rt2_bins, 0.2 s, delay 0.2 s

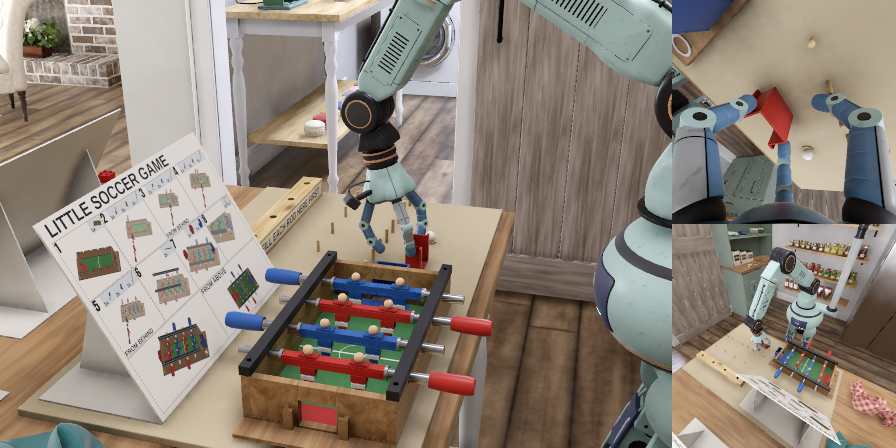R 432 -137 61, -26 1 -97, 45 -89 -13, 71, tips 0 -43 147, 38 22 147, -38 22 146. Base. Camera 190 1185 661, 25 -89 -39, -97 -26 -2

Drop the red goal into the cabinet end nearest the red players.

0 128 128 128 128 128 128 165 128 130 127 124 126 126 132 125 127 128 128 128
